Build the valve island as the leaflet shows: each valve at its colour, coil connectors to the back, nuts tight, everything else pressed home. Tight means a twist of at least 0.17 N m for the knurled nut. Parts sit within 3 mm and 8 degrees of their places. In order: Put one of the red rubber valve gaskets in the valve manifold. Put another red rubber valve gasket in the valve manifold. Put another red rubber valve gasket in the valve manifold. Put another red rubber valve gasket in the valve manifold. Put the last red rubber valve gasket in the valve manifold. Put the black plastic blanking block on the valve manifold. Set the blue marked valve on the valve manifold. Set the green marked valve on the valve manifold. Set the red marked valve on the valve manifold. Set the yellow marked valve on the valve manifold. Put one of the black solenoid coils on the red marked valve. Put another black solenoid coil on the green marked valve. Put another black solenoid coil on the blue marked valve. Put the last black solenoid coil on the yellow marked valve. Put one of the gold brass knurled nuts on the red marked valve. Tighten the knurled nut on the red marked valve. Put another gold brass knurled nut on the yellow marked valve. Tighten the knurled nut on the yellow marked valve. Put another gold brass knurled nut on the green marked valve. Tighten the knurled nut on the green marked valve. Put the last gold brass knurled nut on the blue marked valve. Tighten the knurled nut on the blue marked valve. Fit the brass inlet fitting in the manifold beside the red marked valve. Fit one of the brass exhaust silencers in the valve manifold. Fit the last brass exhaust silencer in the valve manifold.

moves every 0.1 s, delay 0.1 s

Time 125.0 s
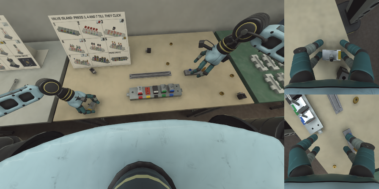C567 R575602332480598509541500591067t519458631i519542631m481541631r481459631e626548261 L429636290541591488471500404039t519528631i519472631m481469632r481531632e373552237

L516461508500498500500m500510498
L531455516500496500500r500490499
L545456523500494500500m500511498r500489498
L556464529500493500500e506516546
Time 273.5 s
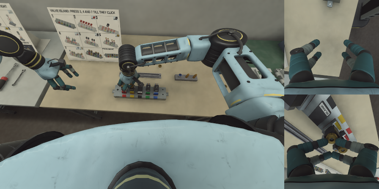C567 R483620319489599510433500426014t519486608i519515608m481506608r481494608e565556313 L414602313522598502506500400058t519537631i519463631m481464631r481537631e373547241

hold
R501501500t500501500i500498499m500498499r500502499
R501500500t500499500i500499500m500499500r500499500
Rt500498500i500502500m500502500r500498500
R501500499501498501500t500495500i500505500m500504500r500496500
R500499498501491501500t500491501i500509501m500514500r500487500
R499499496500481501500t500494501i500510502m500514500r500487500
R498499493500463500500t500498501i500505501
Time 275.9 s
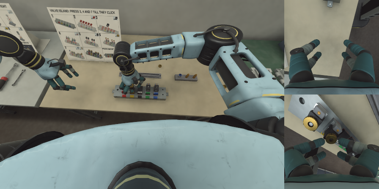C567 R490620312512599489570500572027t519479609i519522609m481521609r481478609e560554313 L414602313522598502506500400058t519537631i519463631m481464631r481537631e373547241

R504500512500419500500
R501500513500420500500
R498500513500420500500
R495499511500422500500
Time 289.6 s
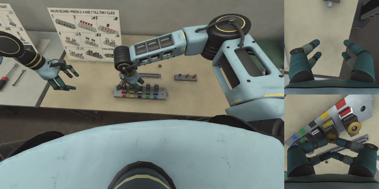C567 R490621319511599511426500567014t519486609i519515609m481506608r481494608e559549314 L414603313522598502506500400058t519537631i519463631m481464631r481537631e373547241

R506501489501565499500
R504501488501567499500m500497498
R502501488501567499500
R500502488500567500500
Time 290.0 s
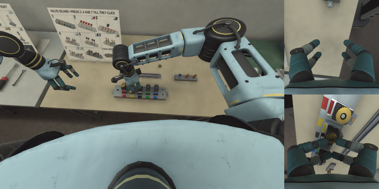C567 R492621317516599503477500597014t519486609i519515609m481506608r481494608e558550314 L414603313522598502506500400058t519537631i519463631m481464631r481537631e373547241

R498501488500567500500
R497501489500567500500
R495501490500568499500
R493502491500568499500
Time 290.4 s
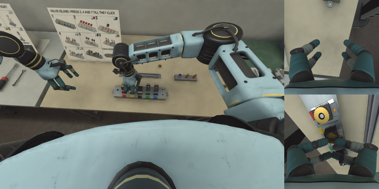C567 R491621313514599493547500588013t519486609i519515609m481506608r481494608e559553314 L414603313522598502506500400058t519537631i519463631m481464631r481537631e373547241

R491501493500567499500
R490502494500567500500
R489502497500567500500
R489502499500567500500
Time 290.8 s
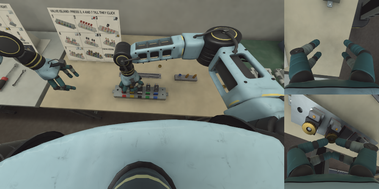C567 R488621311506599486594499535013t519486609i519515609m481506608r481494608e560555313 L414602313522598502506500400058t519537631i519463631m481464631r481537631e373547241

R489502501500567500500
R490502503500567501500
R491501505499567501500
R492501507499567501500
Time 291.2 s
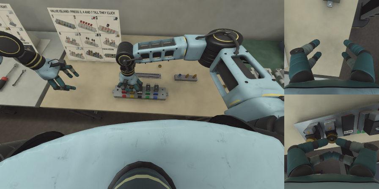C567 R484621311495599486594499465013t519486609i519516609m481506608r481494608e563557313 L414603313522598502506500400058t519537631i519463631m481464631r481537631e373547241

R493501508499567500500
R495502509500567500500
R497502510500565500500
R499501510500561501500
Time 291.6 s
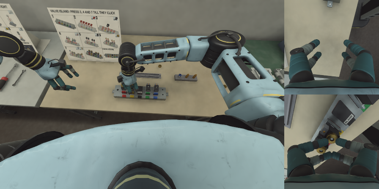C567 R481621313487599492547499412013t519486609i519516609m481506608r481494608e565558313 L414603313522598502506500400058t519537631i519463631m481464631r481537631e373547241

R500501508500549501500
R501501506500535501500
R501501503500521500500e500499500
hold
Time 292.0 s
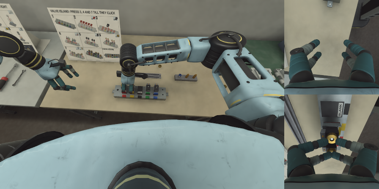C567 R481621316485599501489499401013t519486609i519516609m481506608r481494608e566558313 L414603313522598502506500400058t519537631i519463631m481464631r481537631e373547241

hold
hold
hold
hold
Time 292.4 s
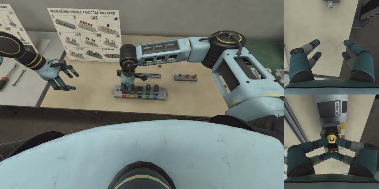C567 R481621317485599502483499401013t519486609i519515609m481506608r481494608e565558313 L414603313522598502506500400058t519537631i519463631m481464631r481537631e373547241

R501502500t500505497i500491494m500494495r500506495
Rt500508495i500487491m500490492r500510492
R501503500501503501500i500486491
R501503501501508501500
R502503502500515500500
R502503503500522500500
R503503504500527500500
